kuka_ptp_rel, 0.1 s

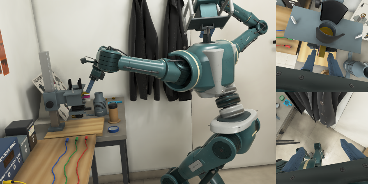R joints 46 119 25 127 -37 106 -132, 185 -301 425, 41 -1 -91, -4 -100 -1, 98. L joints 122 59 -116 106 -104 87 -91, 510 368 218, 36 35 -87, 70 -71 0, 32. Torso joints 263. Base. Camera -567 1197 562, 64 -72 -27, -76 -65 -7

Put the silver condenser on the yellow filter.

R: PTP_REL {A1 0.08, A2 1.61, A3 0.24, A4 -0.33, A5 0.53, A6 0.57, A7 1.47}
R: GRIP(83.1)
L: PTP_REL {A1 0.74, A2 -0.13, A3 0.59, A4 0.76, A5 0.73, A6 1.18, A7 0.47}
